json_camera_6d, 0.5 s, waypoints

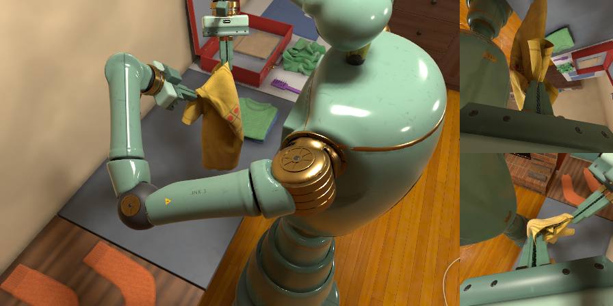R -8 -226 913, 4 95 31, -98 9 -16, 3. L -102 -150 916, 59 12 80, -41 -81 42, 3. Base. Camera 1862, 1 -63 -78
{"right": {"position": [-0.008, -0.226, 0.913], "rotation": [0.177, 0.299, -0.938, -0.983, 0.091, -0.156], "gripper": 0.003}, "left": {"position": [-0.102, -0.150, 0.916], "rotation": [-0.691, 0.581, 0.429, -0.414, -0.805, 0.424], "gripper": 0.003}, "base": [0.000, 0.000, 0.000]}

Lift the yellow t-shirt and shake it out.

{"right": {"position": [-0.012, -0.243, 0.929], "rotation": [0.027, 0.250, -0.968, -0.998, -0.046, -0.040], "gripper": 0.004}, "left": {"position": [-0.116, -0.141, 0.897], "rotation": [-0.617, 0.714, 0.332, -0.592, -0.698, 0.403], "gripper": 0.000}, "base": [0.000, 0.000, 0.000]}
